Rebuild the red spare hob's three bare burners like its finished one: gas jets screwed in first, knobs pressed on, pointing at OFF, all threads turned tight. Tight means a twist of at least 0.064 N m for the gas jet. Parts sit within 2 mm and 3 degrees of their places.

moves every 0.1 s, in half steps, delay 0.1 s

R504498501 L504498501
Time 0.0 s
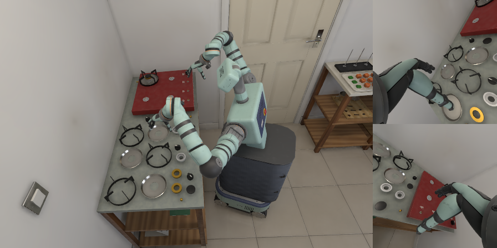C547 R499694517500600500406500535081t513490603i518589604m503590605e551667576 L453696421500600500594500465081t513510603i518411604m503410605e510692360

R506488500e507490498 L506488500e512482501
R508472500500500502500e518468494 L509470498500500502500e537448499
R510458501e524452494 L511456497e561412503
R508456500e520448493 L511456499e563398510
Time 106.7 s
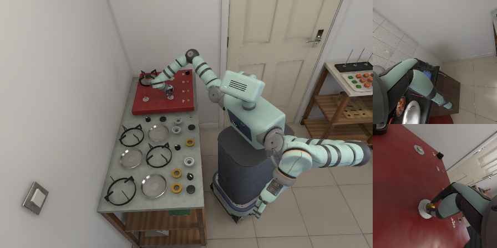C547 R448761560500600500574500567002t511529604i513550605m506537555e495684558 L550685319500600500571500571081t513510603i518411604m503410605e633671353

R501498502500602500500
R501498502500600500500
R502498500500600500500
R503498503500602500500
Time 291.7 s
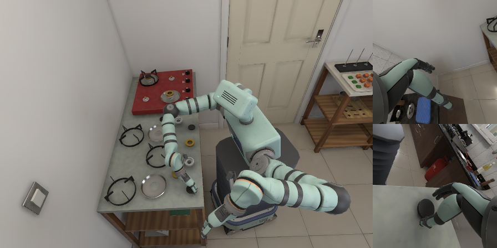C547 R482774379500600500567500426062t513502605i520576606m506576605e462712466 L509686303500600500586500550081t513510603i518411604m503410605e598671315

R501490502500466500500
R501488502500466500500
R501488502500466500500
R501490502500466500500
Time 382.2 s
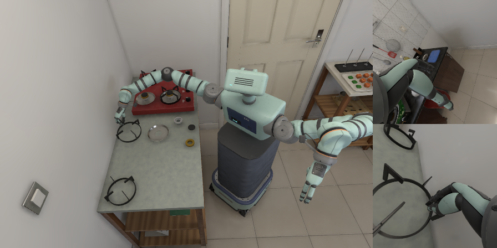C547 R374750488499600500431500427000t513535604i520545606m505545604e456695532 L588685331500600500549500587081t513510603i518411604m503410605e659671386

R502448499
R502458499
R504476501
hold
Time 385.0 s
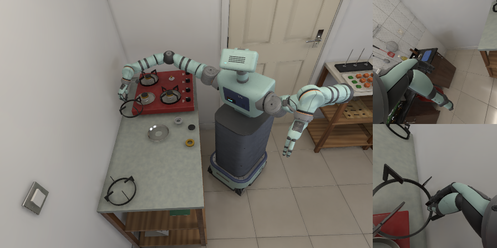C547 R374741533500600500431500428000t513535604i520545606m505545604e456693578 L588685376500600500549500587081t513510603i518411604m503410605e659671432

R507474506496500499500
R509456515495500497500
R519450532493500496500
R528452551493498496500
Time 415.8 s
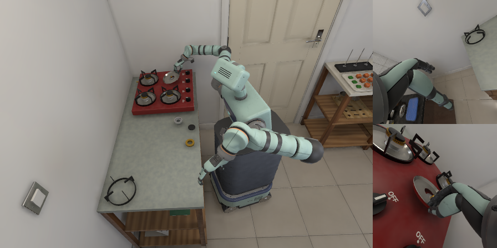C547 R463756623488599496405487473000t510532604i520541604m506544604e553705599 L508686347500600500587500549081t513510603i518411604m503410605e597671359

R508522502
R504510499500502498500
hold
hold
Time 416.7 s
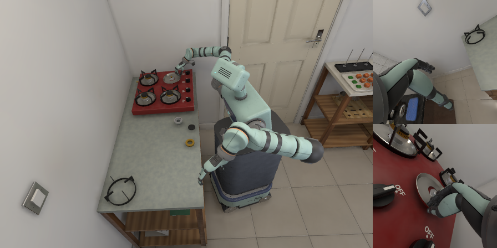C547 R464761623488599497404488474000t512531604i520541604m505544604e553706599 L508685347500600500587500549081t513510603i518411604m503410605e597671359

R498498508500490500500e481490503
R494498515500480500500e461488506
R491498518500476498500
R492498516500478498500
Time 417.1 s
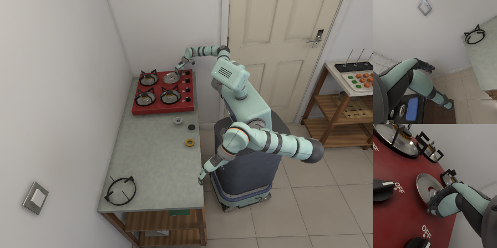C547 R463761625488599496407487466000t512531604i520541604m505544604e549704600 L509685347500600500587500549081t513510603i518411604m503410605e597671358

R496496509500488500500
hold
hold
Rt505522490
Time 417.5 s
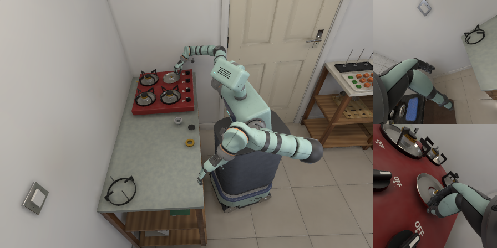C547 R462761627489599494411487457000t512531604i520541604m505544604e544705600 L508685348500600500587500549081t513510603i518411604m503410605e597671359

hold
R502498500
hold
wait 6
R501498504500494498500
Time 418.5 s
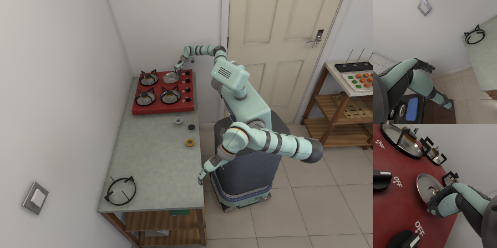C547 R462761627489599494411487457000t512531604i520541604m505544604e544705600 L508685348500600500587500549081t513510603i518411604m503410605e597671359

R498498508502488499500
R498498508502486500500
R498496508500488500500
R499496504500492498500
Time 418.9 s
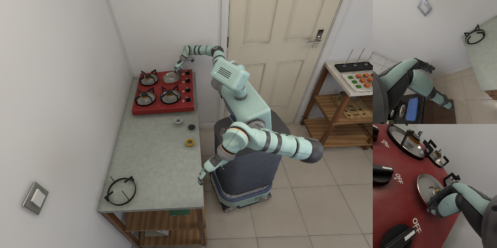C547 R461761629489599494415487450000t513531604i520541604m505544604e540705601 L508685348500600500587500549081t513510603i518411604m503410605e597671359

R502496500
hold
hold
hold
R502498500500500500500
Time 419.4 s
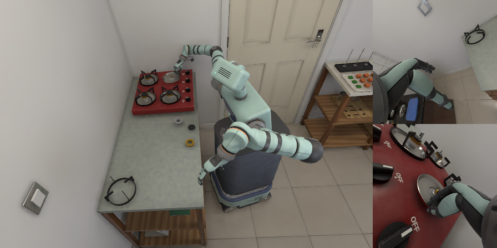C547 R461761629490599493416488448000t513531604i520541604m505544604e537704601 L508685348500600500587500549081t513510603i518411604m503410605e597671359

hold
hold
Rt506522490i497494497m499493496
hold
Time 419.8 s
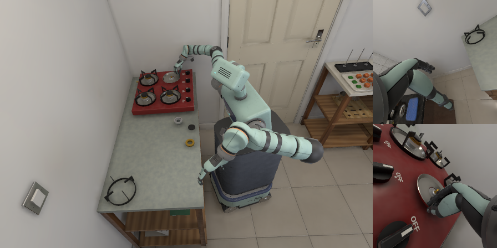C547 R461761629490599493416488448000t513531604i520541604m505544604e537705601 L508685348500600500587500549081t513510603i518411604m503410605e597671359

hold
hold
hold
hold
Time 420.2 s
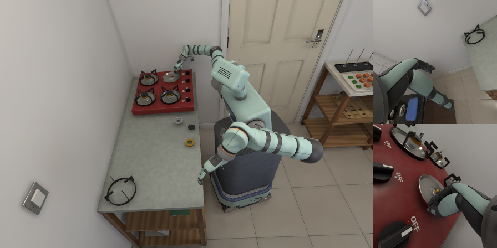C547 R461761629490599493416488447000t513532604i519542604m504544604e537705601 L508685348500600500587500549081t513510603i518411604m503410605e597671359

hold
R503500495500504500500
R506504493500508500500
R507506496
R504508499
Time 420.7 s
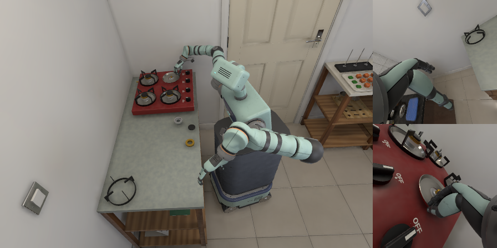C547 R462762628489599493414487450000t513531604i519542604m504544604e539705601 L508685348500600500587500549081t513510603i518411604m503410605e597671359

R502506500
hold
Rt504522490m500493497
hold
hold
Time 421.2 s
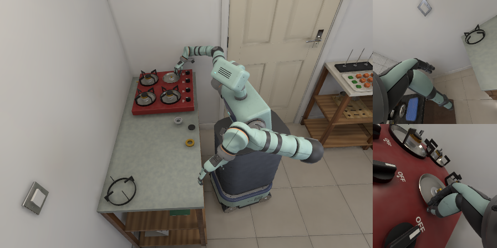C547 R462763628489599493414487450000t514531604i518542604m505544604e540705601 L508685348500600500587500549081t513510603i518411604m503410605e597671359

R502498499500502498500t502512496i500497499m500496499
Rt500499500i500499500m499500500
R502496500i500501500m500501500
Rt500499500i500502500m500502500
Rt500499500i500503500m500503500
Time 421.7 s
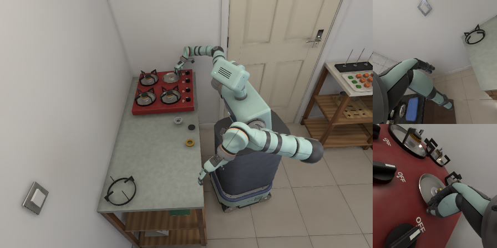C547 R462763628490599494414488451002t513529605i519543605m504544604e540705601 L508685347500600500587500549081t513510603i518411604m503410605e597671359

Rt500498500i500503500m500503500
Rt500494499i500509500m500507500
Rm501507501
Rt500497500i501506501
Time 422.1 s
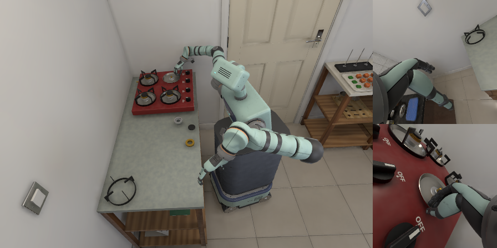C547 R462763628490599494414488451009t513527604i519548605m504549604e540705601 L508685348500600500587500549081t513510603i518411604m503410605e597671359

hold
Ri501501501m500501501
Ri500501500
R502490499m500501500
R502478499
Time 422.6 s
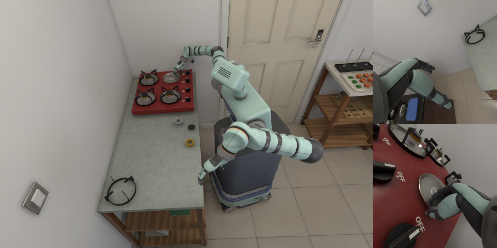C547 R462763628490599494414488451018t513524604i520554606m505554605e540705601 L508685348500600500587500549081t513510603i518411604m503410605e597671359

R501462494500498500500t500495500i500505500m500505500
R501448488502494500500t500490500i500511500m500511500
R502444468502492500500t500485500i500515500m500515500e519486499
R501446438500490498500t500483500i500517500m500517500e532488496
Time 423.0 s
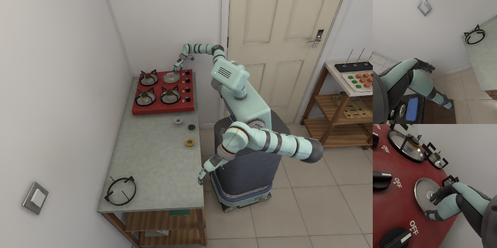C547 R462756627490599494415488449027t513519605i520559606m505559605e541702600 L508685348500600500587500549081t513510603i518411604m503410605e597671359

R503456416500488498500t500483500i500517500m500517500
R500472403500486498500m500511500
R494480395500486498500
R488484394499484498500e507494498
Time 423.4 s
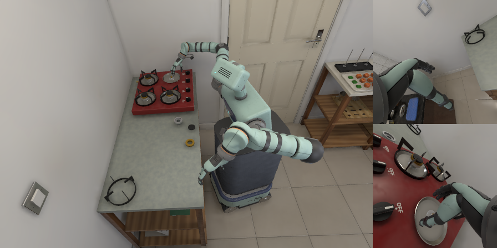C547 R462747610492600495419490442067t513500605i520580606m505579605e548699599 L508685348500600500587500549081t513510603i518411604m503410605e597671359

R480484394499480498500e487498501
R471484397500476498500e468494504
R468484399500474500500e455492505
R470482399500474500500e450492504
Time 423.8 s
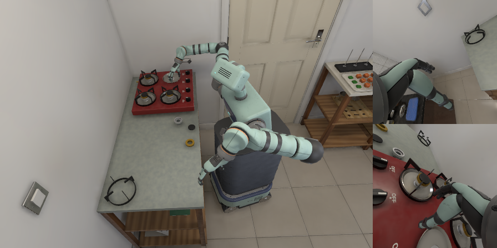C547 R457744587495600495428493430071t513498605i520581606m505581605e546697599 L508685347500600500587500549081t513510603i518411604m503410605e597671359

R475484396500472498500e446492501
R479484396500472498500e443490498
R485484397500470498500e441490495
R492484397500470500500e442490493
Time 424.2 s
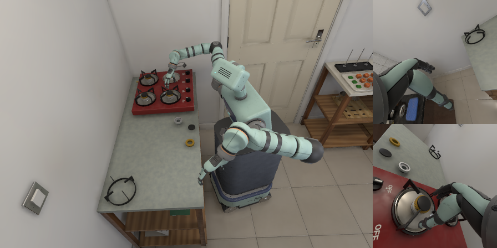C547 R451741564497600496444495417071t513498605i520581606m505581605e535695599 L508686347500600500587500549081t513510603i518411604m503410605e597671359

R498484394500470500500e442490491
R507484394500472500500
R517486395500476500500
R526486397500478500500
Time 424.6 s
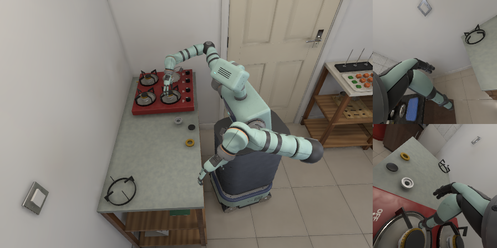C547 R451738541499600496465496407071t513498605i520581606m505581605e522692597 L508685347500600500587500549081t513510603i518411604m503410605e597671359

R534490401502480499500
R537500404502482499500
R537526414500482500500
R530558431500480500500
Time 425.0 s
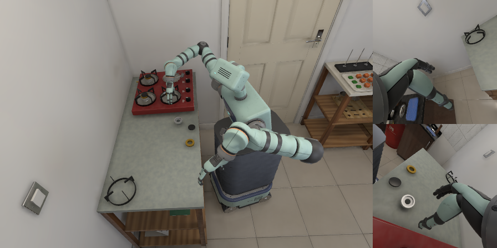C547 R457737518500600499480499402071t513498605i520581606m505581605e512690593 L508685347500600500587500549081t513510603i518411604m503410605e597671359

R520578454500480500500
R512586478500484500500e459504481
R506578493500486500500
R504564499502488500500
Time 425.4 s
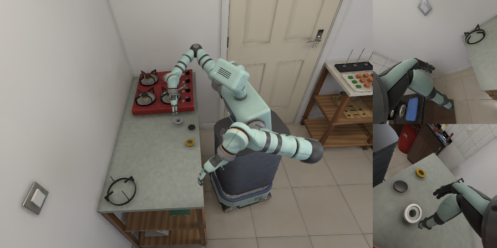C547 R462754507500600499494499400071t513498605i520581606m505581605e501691589 L508686347500600500587500549081t513510603i518411604m503410605e597671359

R504550501502492500500
R502532500
R502516500500498500500
R501504502
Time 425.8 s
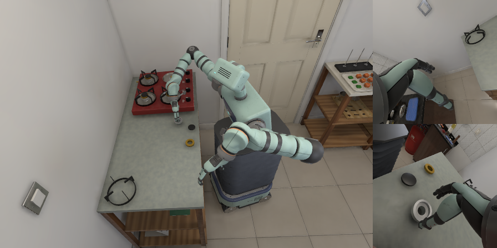C547 R462765507500600500500500400071t513498605i520581606m505581605e496693586 L508685347500600500587500549081t513510603i518411604m503410605e597671359

hold
hold
hold
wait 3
R502508500
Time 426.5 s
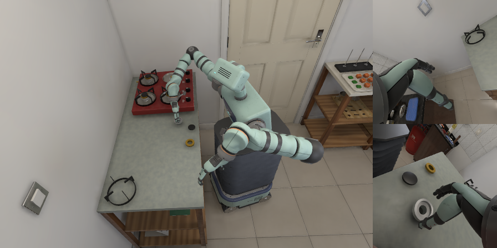C547 R462766507500600500501500400071t513498605i520581606m505581605e496693586 L508685347500600500587500549081t513510603i518411604m503410605e597671359

R500520500
R500526500500502502500
R502528499t500502500i500499500m500497500
R504524499t500505500i500496500m500495500
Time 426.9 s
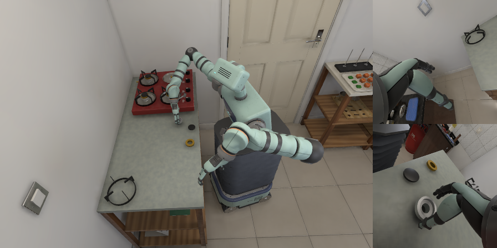C547 R462771507500600500500500400071t513498605i520581606m505581605e495695586 L508685347500600500587500549081t513510603i518411604m503410605e597671359

R502514500m500495500
R502506500t500504500i500497500m500495500
Rt499504500i500497500m500495500
Rt499504500i500497500m500495500
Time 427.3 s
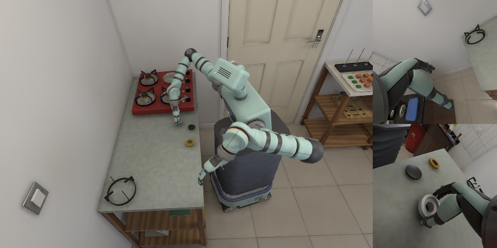C547 R462775507500600500500500400060t513503605i520577606m505575605e493696585 L508685347500600500587500549081t513510603i518411604m503410605e597671359

Rt500504500i500497500m500495500
Rt500501500i500497500m500495500
Rt500499500i500497500m501500500
Ri500497500m500501500
Ri500497500
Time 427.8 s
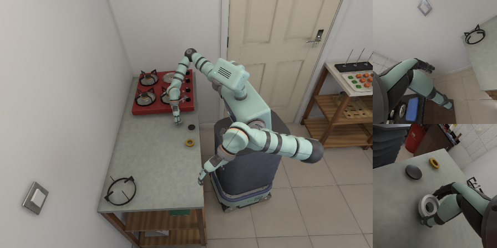C547 R462775507500600500500500400055t513504605i520573606m505571606e493696585 L508685347500600500587500549081t513510603i518411604m503410605e597671359

Ri500496500
hold
Rt500509500m500496499
Rt501519498i500494499m500491498
Rt502527497i499490499m500488498
Rt502524497i499488499
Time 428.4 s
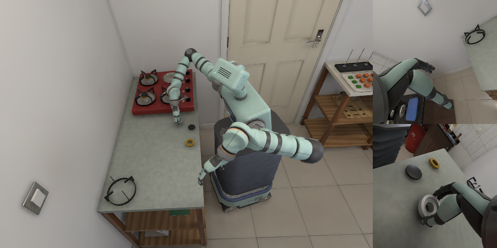C547 R462775507500600500500500400051t512506605i520570606m505570605e493696585 L508685347500600500587500549081t513510603i518411604m503410605e597671359

Rt502525496i499485498m500486497
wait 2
R502484500
R502470500500502500500
R502454500500506500500
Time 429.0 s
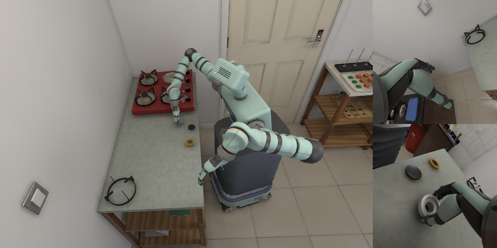C547 R462774507500600500500500400050t513507605i521569605m505569605e494696585 L508686347500600500587500549081t513510603i518411604m503410605e597671359

R501438502500510500500
R501422504500512500500
R498412508500514500500
R491406518500516500500
